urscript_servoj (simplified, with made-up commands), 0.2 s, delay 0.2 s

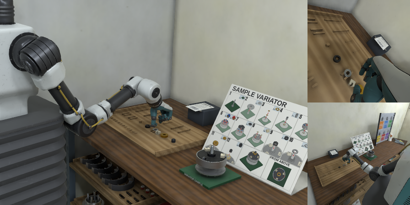R joints 29 -8 83 0 -74 -12, 597 -146 51, 3 1 -100, 97 24 3, 15, tips 17 26 106, 18 68 108, 7 44 74, -10 40 66, -21 39 59. Torso joints 398. Base. Camera -697 -1370 761, 68 66 -32, 71 -71 4
servoj([0.5095, -0.1461, 1.4528, 0.0031, -1.2891, -0.2135])
rq_move(215)
set_thumb([0.017, 0.026, 0.106])
set_index([0.018, 0.068, 0.108])
set_middle([0.007, 0.044, 0.074])
set_ring([-0.010, 0.040, 0.066])
set_little([-0.021, 0.039, 0.059])
set_torso([0.398])
set_base([0.000, 0.000, 0.0000])

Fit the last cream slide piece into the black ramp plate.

servoj([0.4939, -0.1386, 1.3484, -0.0012, -1.1666, -0.2020])
rq_move(233)
set_thumb([0.017, 0.031, 0.106])
set_index([0.018, 0.063, 0.108])
set_middle([0.007, 0.044, 0.075])
set_base([0.000, 0.000, -0.0004])
